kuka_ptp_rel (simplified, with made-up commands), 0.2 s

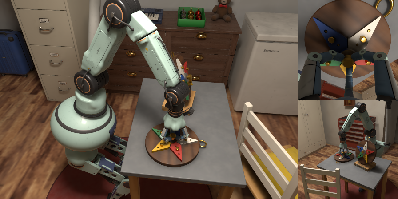R joints 25 13 121 8 36 52, 342 -171 44, 0 0 -100, 12 -99 1, 21, tips 0 -19 130, 16 7 131, -15 12 131. Torso joints 162. Base. Camera 289 -855 828, -6 77 -64, 100 7 0

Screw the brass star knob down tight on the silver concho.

PTP_REL {A1 -0.06, A2 -0.13, A3 0.28, A4 -0.40, A5 -0.32, A6 18.00}
GRIP(6.2)
